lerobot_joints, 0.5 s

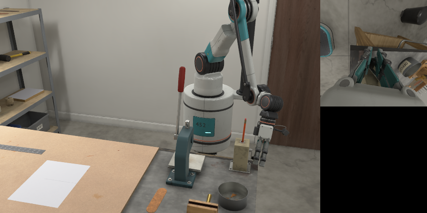R joints -39 41 156 162 -77 -48, 534 311 41, 37 -10 -93, 93 0 37, 16. Torso joints 206. Camera 1811 273 837, -87 -27 -40, -29 96 -2
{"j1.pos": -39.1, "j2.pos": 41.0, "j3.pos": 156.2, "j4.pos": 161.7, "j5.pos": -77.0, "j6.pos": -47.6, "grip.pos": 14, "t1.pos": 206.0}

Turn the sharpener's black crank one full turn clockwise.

{"j1.pos": -38.5, "j2.pos": 41.1, "j3.pos": 154.9, "j4.pos": 161.7, "j5.pos": -76.7, "j6.pos": -48.3, "grip.pos": 0, "t1.pos": 206.7}
